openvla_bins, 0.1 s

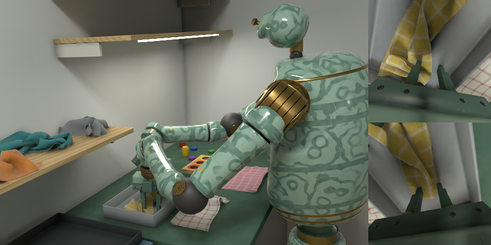R -94 247 1357, 7 97 23, -81 -8 59, 34. L -108 285 1215, 0 97 25, 98 5 -18, 38. Base. Camera 579, -5 -97 -24

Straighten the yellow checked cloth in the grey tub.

129 128 128 128 128 128 69 127 127 128 129 128 129 79 128 128 128
